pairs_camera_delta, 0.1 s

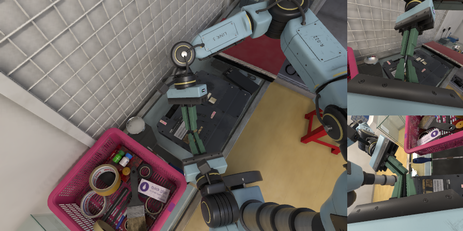R 53 31 578, 15 95 26, -80 -3 60, 9. L 61 68 577, -23 -74 64, 97 -20 11, 7. Camera 734, -5 -43 -90

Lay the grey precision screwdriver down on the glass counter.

R: position x=+0 y=+0 z=+0 rotation rx=+0.0 ry=-0.2 rz=-0.5 grip=+23 | L: position x=+0 y=+0 z=+0 rotation rx=+0.0 ry=-0.1 rz=-0.1 grip=-7
